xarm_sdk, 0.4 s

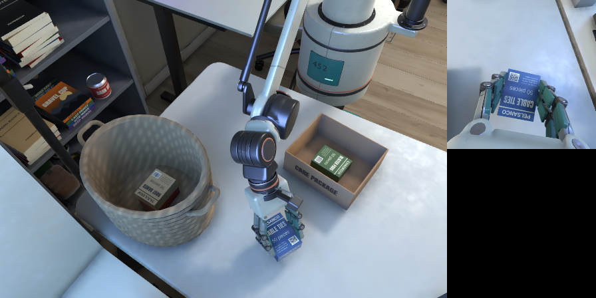R 802 181 816, 20 43 -88, 90 -43 -1, 69. Camera 1105 285 1616, -45 -37 -81, -56 83 -7
arm.set_servo_cartesian([801.9, 181.4, 816.2, -179.7, -28.2, 64.3])
arm.set_gripper_position(490)

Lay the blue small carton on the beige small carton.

arm.set_servo_cartesian([802.6, 181.2, 913.2, -179.7, -28.3, 64.3])
arm.set_gripper_position(477)
